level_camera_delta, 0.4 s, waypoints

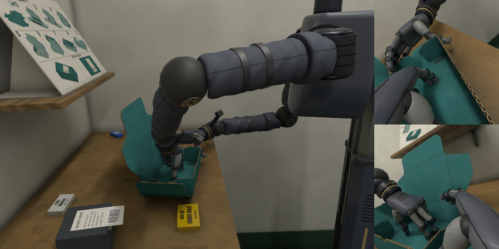R -28 422 980, -22 38 -90, -93 -37 7, 96, tips 14 -32 111, 20 118 116, 4 122 115, -11 122 112, -29 115 94. L -54 472 891, -1 100 2, -12 2 -99, 92, tips 13 9 123, 24 -98 125, 6 -98 124, -10 -41 65, -22 -40 58. Base. Camera 487, -1 31 95, 100 4 0

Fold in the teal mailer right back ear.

R497502501500500499500t501503502i500497503m500496503r498497503l498496503 L501515495500500498485t502495501i500501500m500501501r500500500l500500500 B500500500
